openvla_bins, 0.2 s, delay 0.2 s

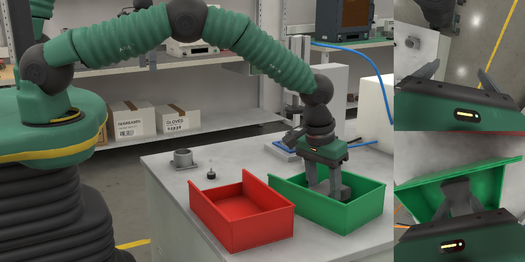R 303 146 1015, 19 89 42, -61 -23 76, 51. L -169 -223 1470, 3 95 31, -40 -27 88, 110. Base. Camera 1341, -4 -95 -31

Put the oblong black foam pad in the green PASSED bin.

128 129 129 128 127 127 115 128 128 128 128 128 128 255 128 128 128
